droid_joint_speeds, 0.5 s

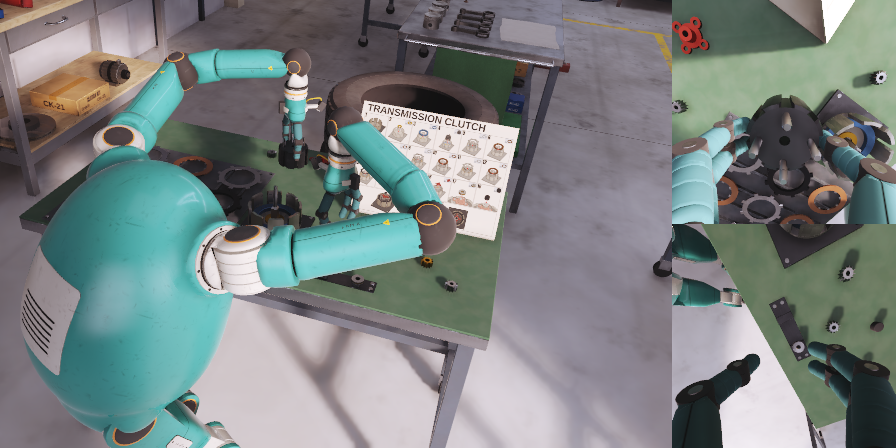R joints 114 71 -59 124 113 -100 75, 381 -152 170, 1 0 -100, 99 13 1, 52, tips 0 -35 145, 12 34 146, -12 35 147. L joints 116 64 -72 89 -76 98 -66, 541 188 154, 0 -1 -100, -48 -88 1, 69, tips 0 43 145, 12 -43 147, -12 -43 147. Torso joints 414. Base. Camera -438 -933 945, 59 57 -57, 73 -68 8

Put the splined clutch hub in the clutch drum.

[0.00, 0.00, 0.00, 0.00, 0.00, 0.00, 0.00, 0.59, 0.000, 0.000, 0.000, 0.000, 0.000, 0.000, 0.000, 0.000, 0.000, 0.15, -0.03, 0.13, 0.55, 0.23, 0.04, -0.06, 0.57, 0.000, 0.000, 0.000, 0.000, 0.000, 0.000, 0.000, 0.000, 0.000, 0.000, 0.000, 0.000, 0.000]
